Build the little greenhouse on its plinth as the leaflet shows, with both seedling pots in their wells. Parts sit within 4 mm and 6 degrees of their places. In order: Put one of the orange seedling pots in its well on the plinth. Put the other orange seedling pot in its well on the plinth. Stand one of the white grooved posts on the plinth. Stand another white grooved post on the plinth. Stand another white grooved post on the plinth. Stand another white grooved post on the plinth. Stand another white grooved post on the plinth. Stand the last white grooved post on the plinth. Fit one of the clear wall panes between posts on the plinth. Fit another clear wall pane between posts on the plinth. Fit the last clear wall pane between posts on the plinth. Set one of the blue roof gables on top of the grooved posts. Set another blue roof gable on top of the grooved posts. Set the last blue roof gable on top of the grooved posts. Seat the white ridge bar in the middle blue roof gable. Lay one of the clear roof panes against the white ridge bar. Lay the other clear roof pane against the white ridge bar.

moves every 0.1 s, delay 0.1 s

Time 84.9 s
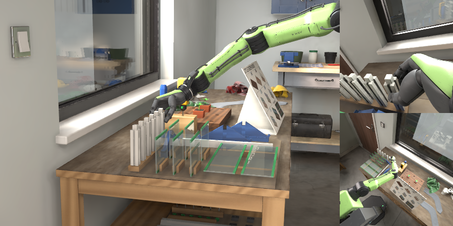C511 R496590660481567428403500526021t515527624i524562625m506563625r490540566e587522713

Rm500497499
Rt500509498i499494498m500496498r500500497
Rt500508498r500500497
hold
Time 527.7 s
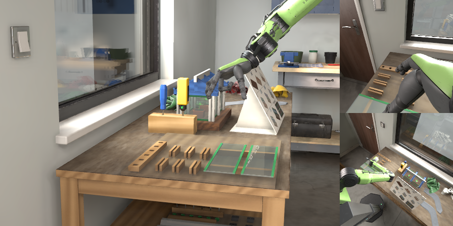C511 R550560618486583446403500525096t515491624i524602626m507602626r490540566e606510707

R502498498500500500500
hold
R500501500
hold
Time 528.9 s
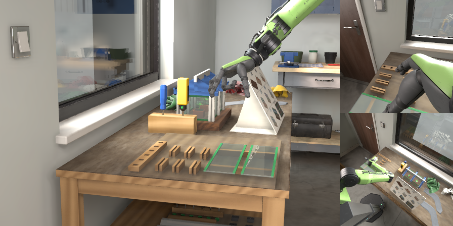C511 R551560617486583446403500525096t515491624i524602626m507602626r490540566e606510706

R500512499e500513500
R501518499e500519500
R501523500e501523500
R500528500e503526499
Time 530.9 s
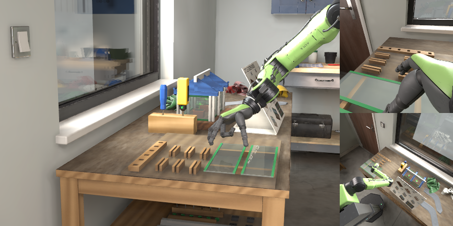C511 R551599617486583446403500525096t515491624i524602626m507602626r490540566e606550707

hold
hold
R500504500e501505500
R500512500e501512499
R500519500e501519499
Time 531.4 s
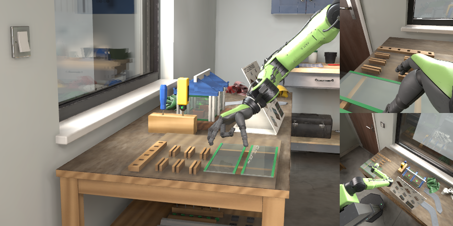C511 R551601617486583446403500525096t515491624i524602626m507602626r490540566e606552706

R501521500e501522500
R501519500e500520500
R501512500e500513500
hold
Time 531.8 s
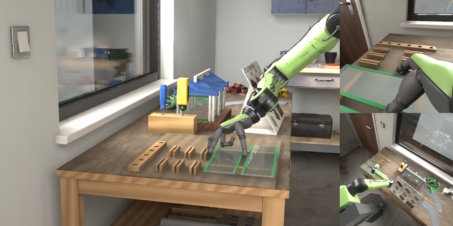C511 R551608617486583446403500525096t515491624i524602626m507602626r490540566e606559707

hold
hold
hold
Rt500504500i500499500m500497500
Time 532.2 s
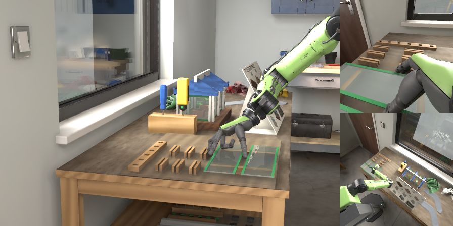C511 R551609617486583446403500525096t515491624i524602626m507602626r490540566e606560707

Rt500506500i500497500m500496500
Rt500504501m500496500
Rt500499500i500497500m500495500
Ri500501500m500495500
Rm500495500
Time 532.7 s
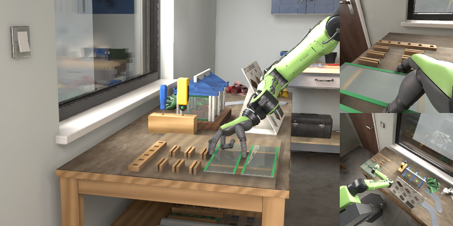C511 R551609617486583446403500525089t515494624i524599626m506597625r490540566e606560707

Rt500499500m500495500
Rm500495500
Rt500503501i500499500m500499500
Rt500512502i499496501m500497500r500500499
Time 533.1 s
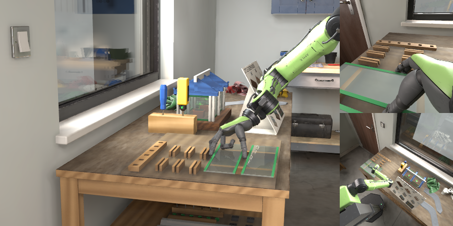C511 R551609617486583446403500525088t515493624i524600626m506592625r490540566e606560707

Rt500519502i499492501m500494499r500500497
Rt500520502i499492502m500491499
Ri500491501m500489499r500500497
Rt500517501i500490501r500500497
hold
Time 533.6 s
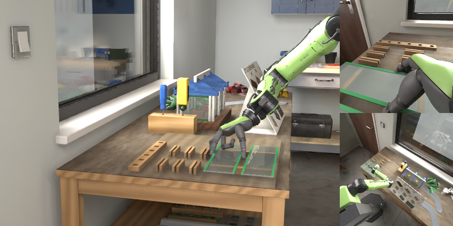C511 R551609617486583446403500525082t515498625i524598626m506591625r490540562e606560707

Rr500500497
hold
Rm500492500r500501497
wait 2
R500499500r500501499
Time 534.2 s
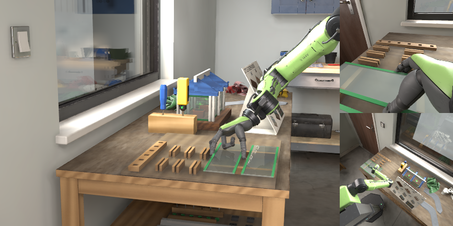C511 R551609617486583446403500525081t515498625i524598626m506590625r490541557e606560707

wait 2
R500499500r500501499
R500497500
R500493500e500494499
R500488500e501488499
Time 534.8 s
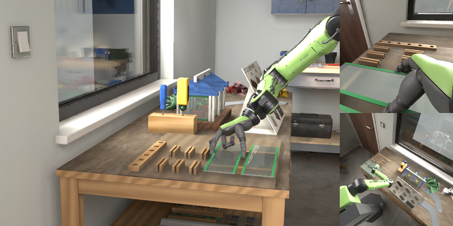C511 R551609617486583446403500525081t515498625i524598626m506590625r490543556e606559707

R500483500e501483499
R500479500e500480500
R500474500e498476501
R500472500e497474501
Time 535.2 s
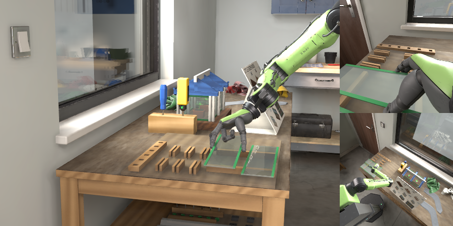C511 R551601617486583446403500525081t514498625i524598626m506590625r490543556e605550707

R500473500e498475501
R500475500t502517502i499491502e499476500
R500477500e500477500
R500476500e499477500
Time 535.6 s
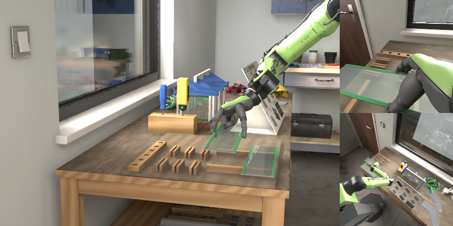C511 R551591617485583446403499525081t514498625i524598626m506590625r490543556e605542707

R500476500e499477500
R500476500e499477500
R500477500e500478500
R500477500e500478500
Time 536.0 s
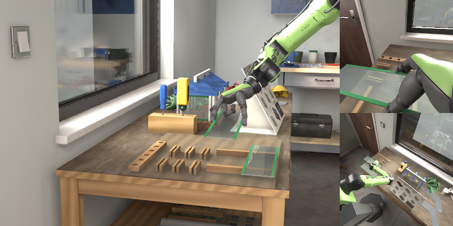C511 R551580617485583446403499525081t515497625i524598626m506590625r490543556e605529707

R500477500e500478500
R500475500e499477500
R500476500e499477500
R500477500e500478500
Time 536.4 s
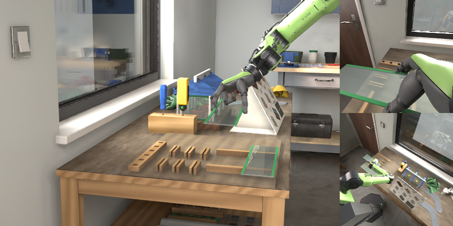C511 R551569617485583446403499525081t515497625i524598626m506590625r490543556e605519707

R500476500e499477500
R500475499e499477500
R500476500e499477500
R500477500e500478500
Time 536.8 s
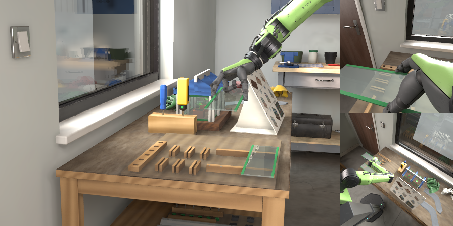C511 R551560617485583446403499525081t515497625i524598626m506590625r490543556e605509707

R500480500e501479499
R500484500e503483499
R500489500e502488499
R500494500
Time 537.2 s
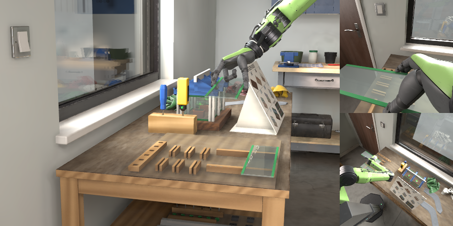C511 R551552617486583446403500525081t515497625i524598626m506590625r490543556e606502706

hold
hold
hold
R497502503504495502500
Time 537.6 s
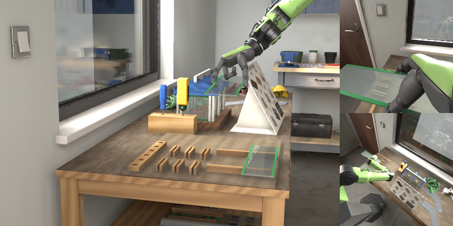C511 R551551617486583446403500525081t515497625i524598626m506590625r490543556e606502707

R494505507509490505500
R491508511514485507500
R488510513516482508500
R487509515517481509500
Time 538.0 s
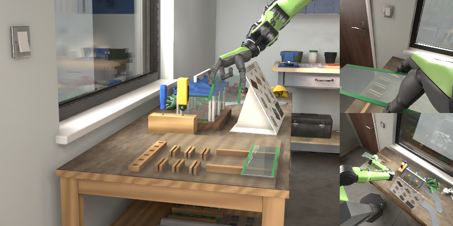C511 R548555621487590457401490508081t515497625i524598626m506590625r490543556e603498708

R487508515517481509500
R487507516517481509500
R486507516517481509500
R486506516518481510500
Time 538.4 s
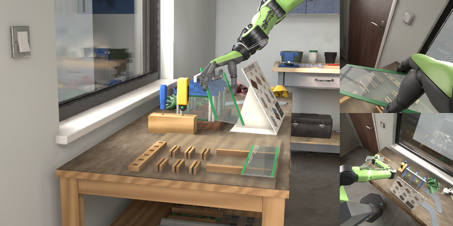C511 R542559628484596477406478475081t515497625i524598626m506590625r490543556e600492711

R486505517518482510500
R485503517517482509500
R485502517517481509500
R485502517517481509500
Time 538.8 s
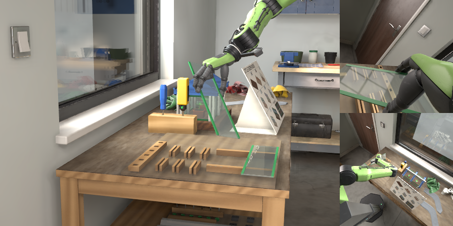C511 R535561637474596497420477444081t515497625i524598626m506590625r490543556e596486712

R484501517517481510500
R484500517517481510500
R484499517516481510500
R484497516516481510500
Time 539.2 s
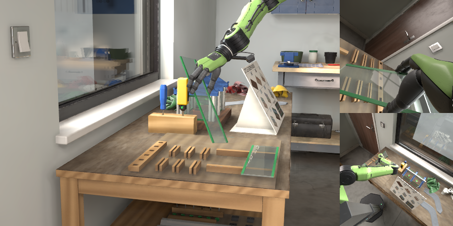C511 R528561645459590511443484419081t515497625i524598626m506590625r490543556e593481712

R483496516517481510500
R483495516517481510500
R483494515516481510500
R483493514516481510500
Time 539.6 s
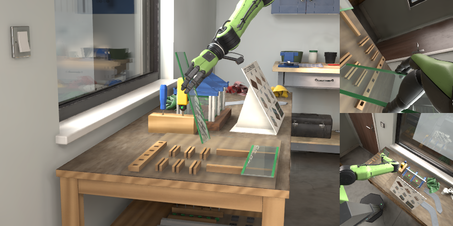C511 R520559652442579518470500404081t516497625i524598626m506590625r490543556e590475712

R483492513516481510500t500516501i498490501
R484491513516481510500
R484491512516480510500
R483489511516480511500
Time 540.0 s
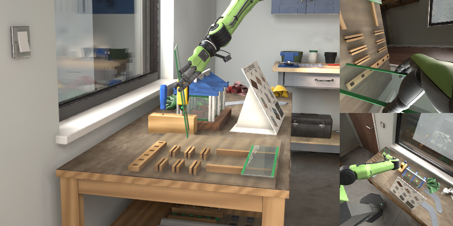C511 R512556657425565516497521402081t516497625i523597626m506589625r490543556e587470711

R484488510515480511500
R485488508515480510500
R485487508515480511500
R484486507515480511500
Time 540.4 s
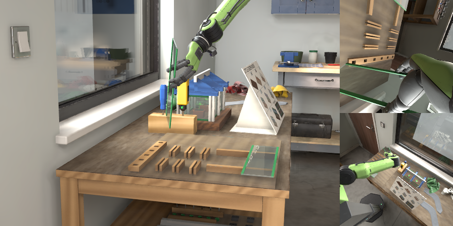C511 R504550661413549504521544413081t516497625i523597626m506589625r490543556e584465709

R485485506515480511500t498516501i500491502m501493500
R486485504514480510500
R487484503514479510500
R488484502514479511500
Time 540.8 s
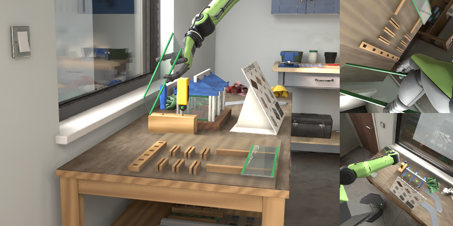C511 R497543663408536485536565433081t515498625i524598626m507590626r490543556e581459706

R489484501514479511500
R489483500513479511500
R490482499513479511500
R491483498513479511500
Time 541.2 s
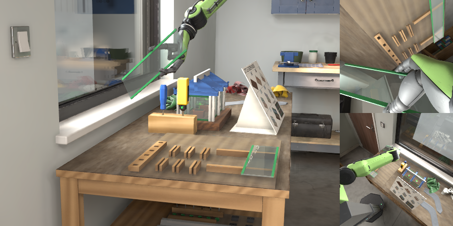C511 R493537662410527465541581458081t515498625i524598626m507590626r490543556e579456704

R492482497512478511500
R493482496511478511500
R494482495511478511500
R495482494512478511500t501515501
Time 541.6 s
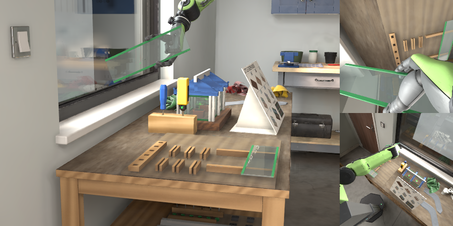C511 R490528660424522439535593490081t514498625i524598626m507590626r490543556e576450699

R496482494511478511500
R497482493511478510500
R498482493510477510500
R499482492510477510500
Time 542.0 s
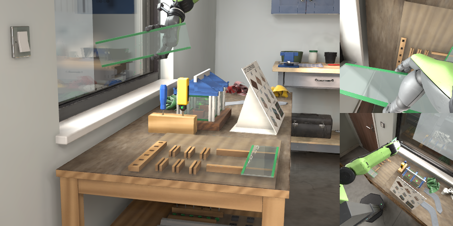C511 R489521657445523420519597515081t515498625i524598626m507590626r490543556e574446695

R500483492509477510500
R502483491509477510500
R503483491508476510500
R503482491508476510500
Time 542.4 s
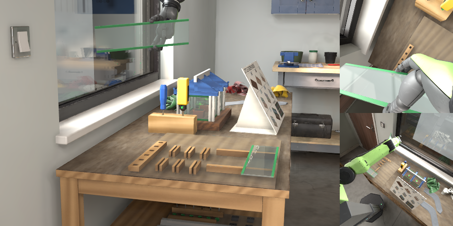C511 R490514653471529409497595531081t515498625i524598626m507590626r490543556e572443690

R504482491508476510500
R505483491507476509500
R507483491507476509500
R507483490507475509500
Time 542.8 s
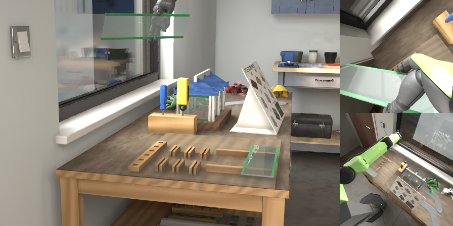C511 R492508649496537407474590536081t515498625i524598626m507590626r490543556e571441686

R508483490506475509500
R509484491505476508500
R509484491505476508500
R509485492505476507500
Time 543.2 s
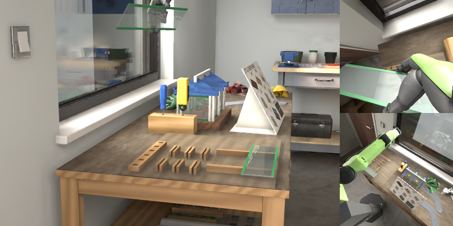C511 R497501645527548416448580529081t515498625i524598626m507590626r490543556e569438679

R509486492504478506500
R507489494503484505500
R505493496501489503500
hold
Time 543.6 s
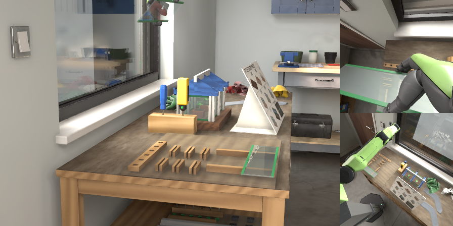C511 R501496643545555430435574517081t515498625i524598626m507590626r490543556e568437674

R502498500500498500500
hold
hold
hold
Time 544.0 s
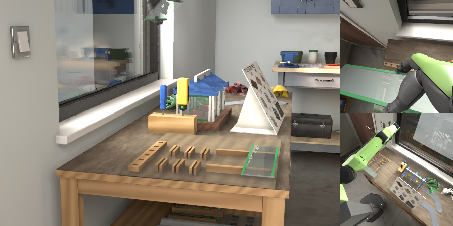C511 R502496643547556432434574515081t515498625i524598626m507590626r490543556e568437674

B496500503
B489500509
B481500516
B473500521
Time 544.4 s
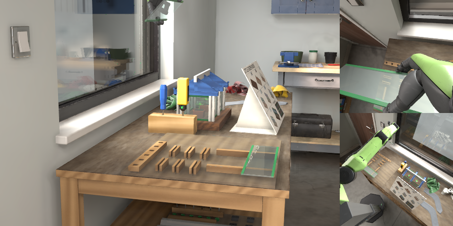C511 R504496640549556433434574513081t515498625i524598626m507590626r490543556e570437674

B465499527
R502498501 B458499533
B451498538
B446498543
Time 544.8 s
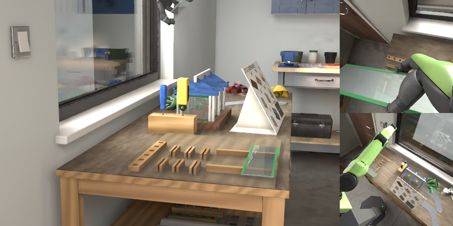C511 R515496637555556438433574506081t515498625i524598626m507590626r490543556e577436677

R501499501 B441498547
B437497551
Rt502515502m499492500 B433497555
B430496556
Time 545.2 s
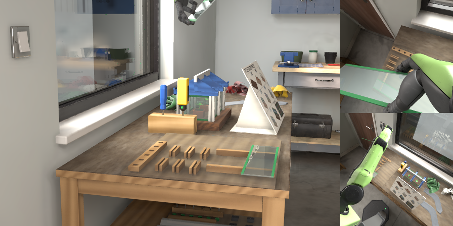C511 R532496633564556447433574496081t515498625i524598626m506590626r490543556e587436682

R500499500 B429496557
B429496558
B429496557
Rt500516501m501493499r500501500 B429496557
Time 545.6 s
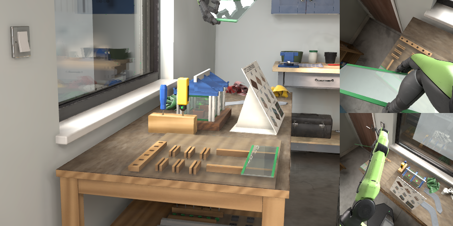C511 R550495632571556457434574486081t516497625i523598626m505589626r490543556e596436687

B431496555
B434497552
B438497549
R499500500 B444497546
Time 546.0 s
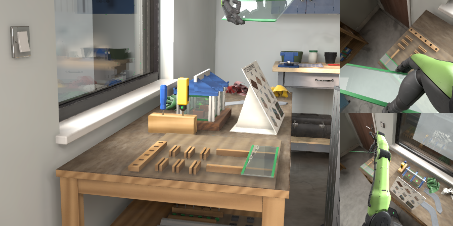C511 R571495635578556471438574474081t516498625i523598626m506589625r490543556e607436699

B448497542
Rt499515501m500493500 B455498535
B461498530
R499500500 B468499525
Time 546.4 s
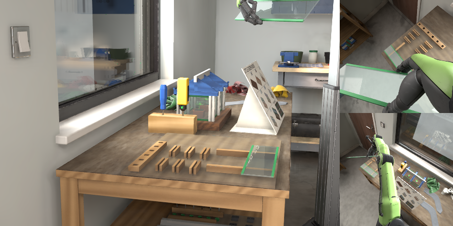C511 R584495637581556480441574467081t515498625i523598626m506590626r490543556e612436705

B476499518
R499501500 B484499512
B492499507
B498499499
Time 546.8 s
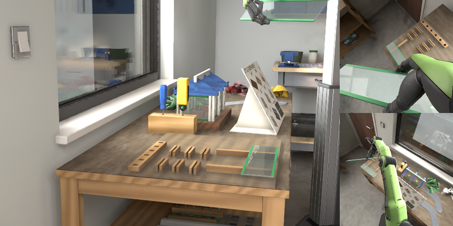C511 R588495640581556483442574464081t515498625i523598626m506590626r490544556e613437709

B501499491
B501499481
B500499470
R498498503 B500499458
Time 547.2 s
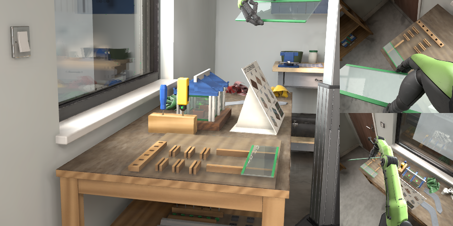C511 R580496647580556479440574468081t515498625i523598626m506590626r490544556e610437715

B500499448
B500499440
R500500501 B499499434
B499499428
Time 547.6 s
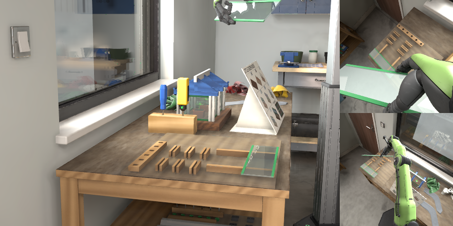C511 R558496674575556465436574479081t515498625i523598626m506590626r490544556e600437735

B500499424
R500499502 B500499421
B499499420
R500499500500501500500 B499499420
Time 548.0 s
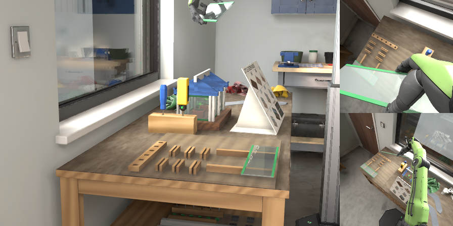C511 R538496715565556449433574494081t515498625i523598626m506590626r490544556e592437765

B499499422
B499499427
R502499499 B499499432
B499499438
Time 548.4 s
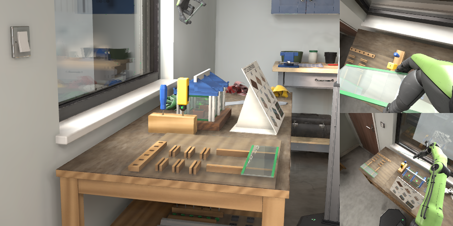C511 R528496758552556435433574510081t515498625i523598626m506590626r490544556e592437794

R501499498 B499499445
B499499454
R501499498 B499499464
B499499475
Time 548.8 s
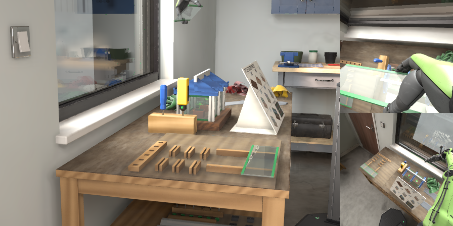C511 R526496785542555428435574519081t515498625i523598626m506590626r490544556e595437812

R501499498500499500500 B500499485
R501499497
hold
hold
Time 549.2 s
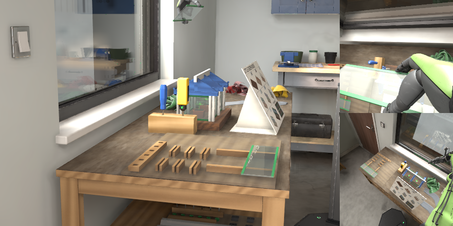C511 R527495790541556427436574520081t515498625i523598626m506590626r490544556e596437816

hold
hold
R501513502500500502500 B500500500
R502528502500499504500
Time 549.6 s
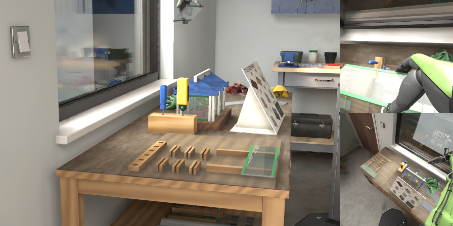C511 R527497790540556428435573520081t515498625i523598626m506590626r490544556e596437816

R504538503501499505500
R505539503501500505500
R506531503501500504500
R505520502501500503500
